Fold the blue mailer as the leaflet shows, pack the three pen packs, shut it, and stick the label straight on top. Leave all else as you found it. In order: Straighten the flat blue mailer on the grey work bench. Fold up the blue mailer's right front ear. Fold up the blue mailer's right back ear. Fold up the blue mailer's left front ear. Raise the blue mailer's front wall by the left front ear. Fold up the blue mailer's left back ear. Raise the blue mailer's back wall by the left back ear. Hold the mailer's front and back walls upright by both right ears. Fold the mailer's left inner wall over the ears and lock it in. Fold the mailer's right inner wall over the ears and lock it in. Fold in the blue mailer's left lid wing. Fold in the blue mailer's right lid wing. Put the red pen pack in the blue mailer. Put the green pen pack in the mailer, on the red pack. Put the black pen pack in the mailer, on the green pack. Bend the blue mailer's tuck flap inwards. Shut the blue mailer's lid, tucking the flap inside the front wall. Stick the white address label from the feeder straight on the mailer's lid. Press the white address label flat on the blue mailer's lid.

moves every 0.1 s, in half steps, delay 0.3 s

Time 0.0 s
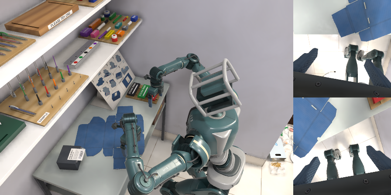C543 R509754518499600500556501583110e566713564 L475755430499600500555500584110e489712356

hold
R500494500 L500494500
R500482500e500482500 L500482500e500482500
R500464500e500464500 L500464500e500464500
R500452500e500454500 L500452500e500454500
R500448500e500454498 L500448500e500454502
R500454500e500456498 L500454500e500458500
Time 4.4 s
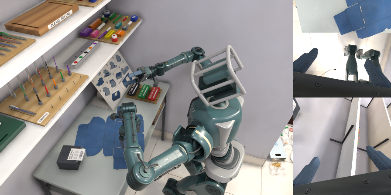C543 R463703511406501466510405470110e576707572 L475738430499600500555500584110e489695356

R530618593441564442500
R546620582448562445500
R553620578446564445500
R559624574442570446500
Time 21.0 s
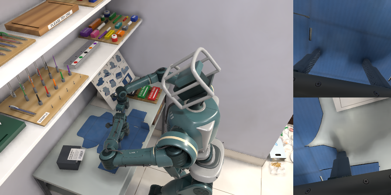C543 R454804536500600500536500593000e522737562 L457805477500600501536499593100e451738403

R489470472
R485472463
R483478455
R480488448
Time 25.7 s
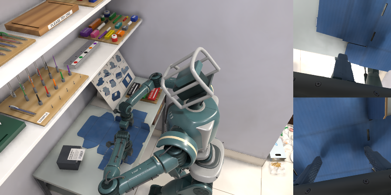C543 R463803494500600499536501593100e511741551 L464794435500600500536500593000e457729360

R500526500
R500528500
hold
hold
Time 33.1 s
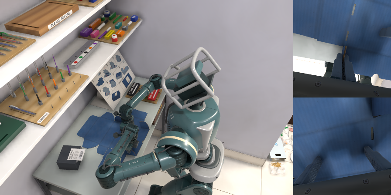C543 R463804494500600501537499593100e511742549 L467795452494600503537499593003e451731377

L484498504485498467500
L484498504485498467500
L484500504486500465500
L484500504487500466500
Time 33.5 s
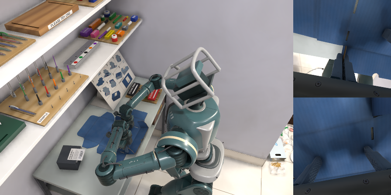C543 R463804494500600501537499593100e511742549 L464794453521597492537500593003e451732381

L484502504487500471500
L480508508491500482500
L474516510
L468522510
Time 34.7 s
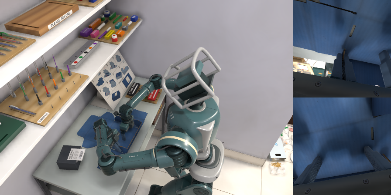C543 R463804494499600501537499593100e511742549 L453801457545588483536500593003e451738396

hold
L498502501500500500500
hold
hold
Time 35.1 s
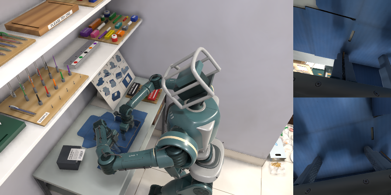C543 R463804494500600501537499593100e511742549 L453801457545588483536500593003e450737396

hold
L498502501499500498521
hold
hold
hold
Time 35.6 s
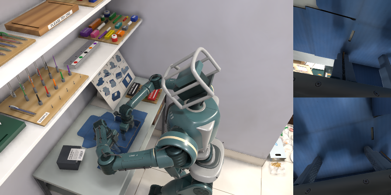C543 R463804494500600501537499593100e511742549 L453801457544588483536500593008e450737396

L496500501500500500500
L484480504504502511500
L466454507509504522495
L449448501511502528500
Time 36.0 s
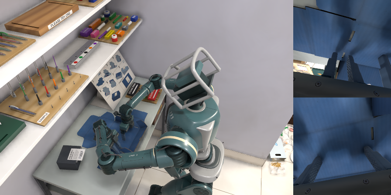C543 R463804494500600501537499593100e511742549 L453801457545588483536500593024e450737396

L438460490512500530495
L429476483512500530500
L426488480512500530495
L424516480511500528500
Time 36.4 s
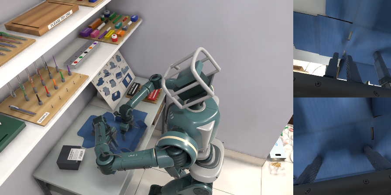C543 R463804494500600501537499593100e511742549 L445792457529595488538500593015e449730390

L424544482509500522497e504508481
L434568485507500517500e503518492
L449576490505500513497
L470560495504500509500
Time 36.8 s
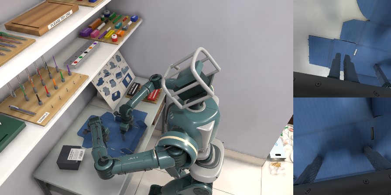C543 R463804494500600501537499593100e511742550 L429792453508600497538500593005e450728384

L489532500
L501512508
L504506516
L504498516
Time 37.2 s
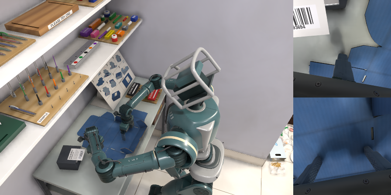C543 R463804494500600501537499593100e511742550 L420805451500600500538500592000e450733384

L504490511
L503480507
L502474512
L505472517
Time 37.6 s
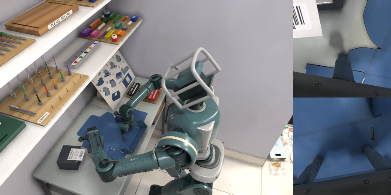C543 R463804494500600501537499593100e511742550 L421805453500600500538500593000e450733385

L508468525
L513470534
L517476543
L520484552
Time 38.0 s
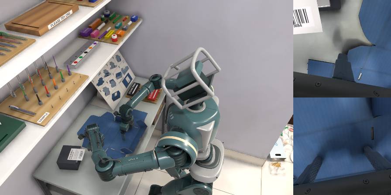C543 R463804494500600501537499593100e511742550 L421799454499600499538501593000e450730386

L523494558e497494537
L520502552510500494500e499504526
L519506553524500491500e502516506
L517518549532500488500e505530491
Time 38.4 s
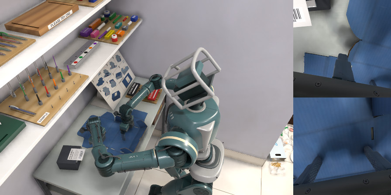C543 R463804494500600501537499593100e511742550 L425794462500600500538500592000e449729393

L516528545530500488500e506534493
L512538536520500490500e507532502
L508542527e506526515
L506532515e503514514
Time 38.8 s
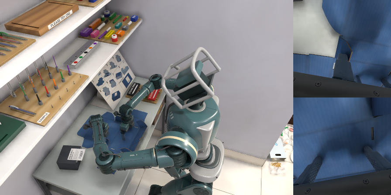C543 R463804494500600501537499593100e511742549 L429796473506598517537482591000e450734393

L502514506498500501532
L496482495489500498500
L492452486474502495500
L485436478469504491500
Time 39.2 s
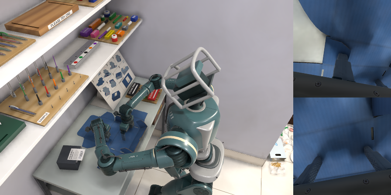C543 R463804494500600501537499593100e511742549 L431802478509597522537476590000e450737395

L482440471467504487500
L482470466471502481500
L484506463473502476500
L490536474478502472500
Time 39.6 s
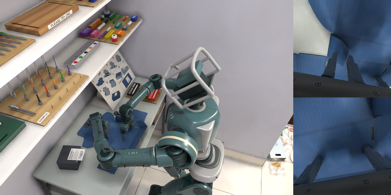C543 R463804494500600501537499593100e511742549 L429792474514599505538490592032e449729403

L498550488484500470500
L501540497491500478500
L500518500
hold
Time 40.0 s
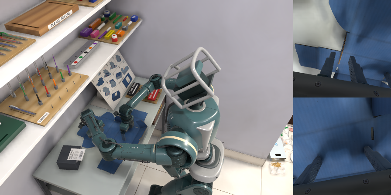C543 R463804494500600501537499593100e511742549 L427794468531594487538500592032e452732415

hold
hold
hold
L496504501
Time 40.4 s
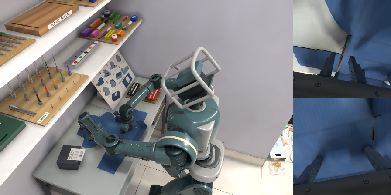C543 R463804494500600501537499593100e511742549 L427797467537591485538500592032e453734419

hold
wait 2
L498502501499500498495
hold
L498504501500500500495
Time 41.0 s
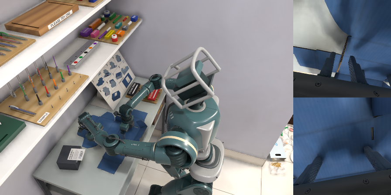C543 R463804494500600501537499593100e511742549 L427797467537592485538500592032e453734419

hold
L498502501500500500495
hold
L498502501500500500495
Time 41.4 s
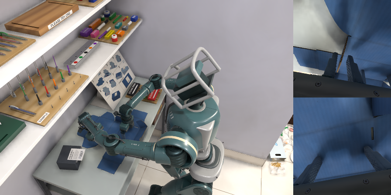C543 R463804494500600501537499593100e511742549 L427797467537591485538500592022e453734419

hold
L498502501499500498496
hold
L498502501500500500497
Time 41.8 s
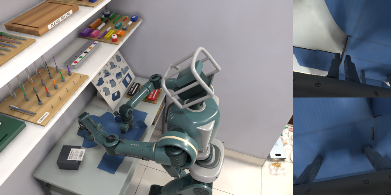C543 R463804494500600501537499593100e511742549 L427797467537592485538500592012e453734419

hold
hold
hold
L497502497500500506500
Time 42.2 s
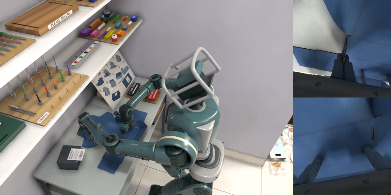C543 R463804494500600501537499593100e511742549 L427797468538591485538499592003e453734419

L500498496505500519500
L504496494510500531500e477484419
L506494493511500534500
L506494493511500534500
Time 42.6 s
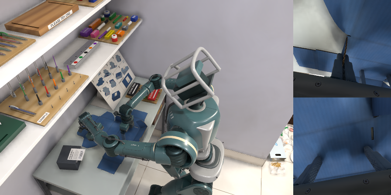C543 R463804494500600501537499593100e511742549 L427797468532594487538500592003e452733414

L505496492513500534500
L507496491513500534500e495480442
L508496493511500534500e497480449
L508496493511500534500
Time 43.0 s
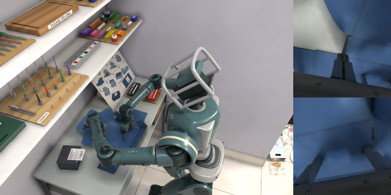C543 R463804494500600501537499593100e511742549 L430795467505600499538499592003e449730398

L508498493511500534500
L510498492511500534500
L510500492511500534500
L510500492513500534500
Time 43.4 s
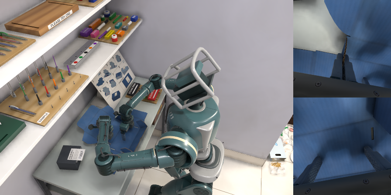C543 R463804494500600501536499593100e511742549 L432795466483598507538500593003e449728388

L510502492513500534500
L512504491509500529500
L518512491
L523518489498500501500
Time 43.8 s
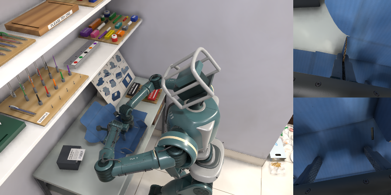C543 R463804494500600501536499593100e511742549 L435794465459590518538499592003e450729381

L529526487492500486500
L533532485489500477500e499498503
L531536486487500473500
L529540487487502473500
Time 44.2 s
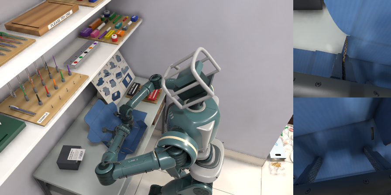C543 R463804494500600501536499593100e510742549 L438795463454587519538499593003e451731380

L527542487487502473500
L522540489489500477500
L514530492492500484500
hold
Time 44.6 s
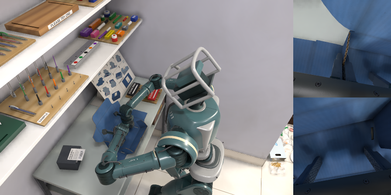C543 R463804494500600501536499593100e511742549 L443800461469594514538499593003e451731381

L503518497
hold
hold
R504486505497496499460
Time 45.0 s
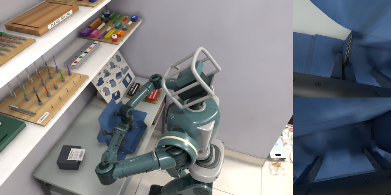C543 R463804494500600501536499593100e511742549 L444801461472595512538499593003e451731381

R507448508497486499460
R513424510496468501460
R522432513498452501460
R525448514500444500460
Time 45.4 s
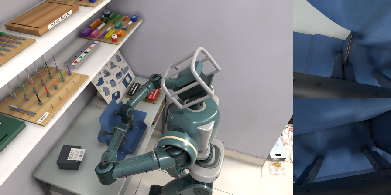C543 R464799494500600501531499595090e511740551 L444802461473596512538499593003e451731381

R527462515500444500460
R528474517500444500465
R529482519500444500500
R527488520500442500500e523482525
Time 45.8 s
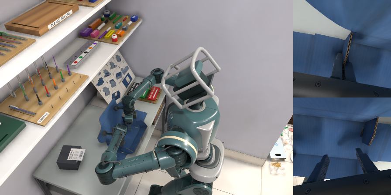C543 R470787497500600500493500600054e514733556 L444802461473596512538499593003e451731381

R525492520500442500500
R521496520500444500500
R518500519500444500500
R514500520502442499500
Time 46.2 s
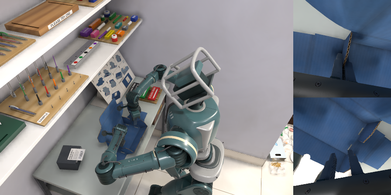C543 R476784501499600500452500588028e519730562 L444802461473596512538499593003e450731381

R512502521502442499500
R512504519500442500500
R512504519500446500500
R507502512500468500500
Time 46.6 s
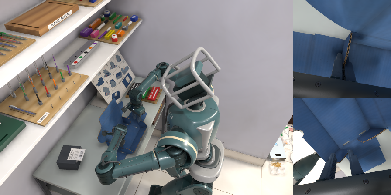C543 R479783505500600500420500560028e523729565 L444802461473596512538499593003e450731381

R501500504500488500500
hold
hold
R498502501
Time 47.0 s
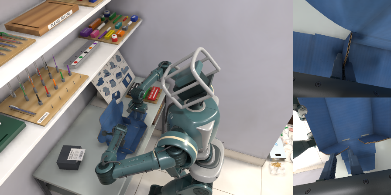C543 R481784508500600500407500538028e526729567 L444802461473596512538499593003e450731381

hold
hold
R499500498
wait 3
R504510499500498500500 L499514498497500499500
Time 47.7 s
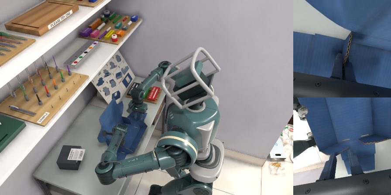C543 R481784507500600500407500538028e526729567 L444802461473596512538499593003e450731381

R510518498500496500500 L499514498499500503500
R506518500 L499516498500500504500
R498512501
R489508504 L499514496500500500500
R481508507
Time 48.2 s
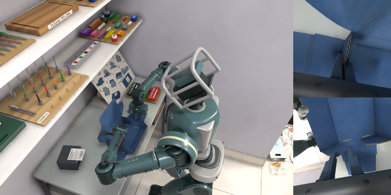C543 R483786507500600500407500536028e526730567 L444802461471595512538500593003e451732381

R478510509e492494495
R475512508 L499512498497500497500
R476514509
R476516509
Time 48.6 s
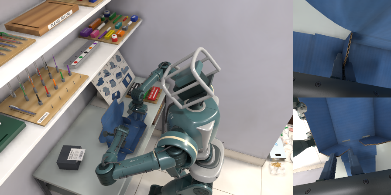C543 R480786508500600500407500536028e525729567 L444802461469594513538499593003e451732381

R476518509
R478520509
R478520509
R480522508
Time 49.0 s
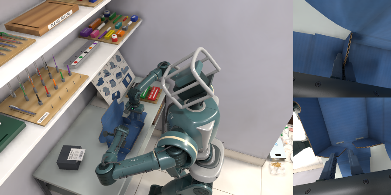C543 R475787510500600500407500536028e524729565 L444802461469594513538500592003e451732381

R488522507
R495520504
R499518503
hold
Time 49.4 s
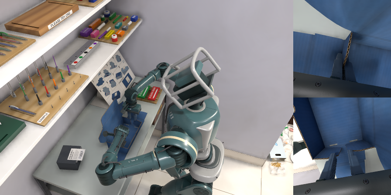C543 R470789512500600500407500536027e522730564 L444802461469594513538500592003e451732381

hold
L498502501500500500500
hold
hold
hold
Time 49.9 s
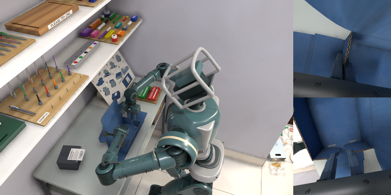C543 R470789512499600500407500536026e522730564 L444802461469594513538499592003e451732381

L498502501500500500521
hold
hold
hold
L502488499496500495500
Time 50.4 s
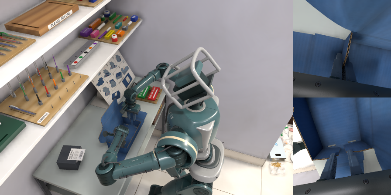C543 R470789512499600500407499536027e522730564 L444802461470594513538499592013e451732381

L509456495493498488500
R500520500 L509428486493498481517
R500524500 L506420472492498475500
R501526497501500497493 L498432456492498473500
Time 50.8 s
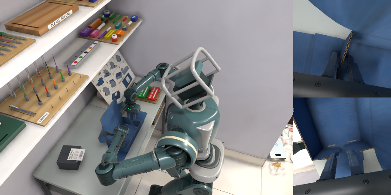C543 R470789512499600500407499536027e522730564 L445798460473596511538500593024e450730381

R500528494 L485462433494500474500
R501528491 L474490416497500475500e524484424
R500524489 L470514411500500478500
R501526491 L470530417502500484500
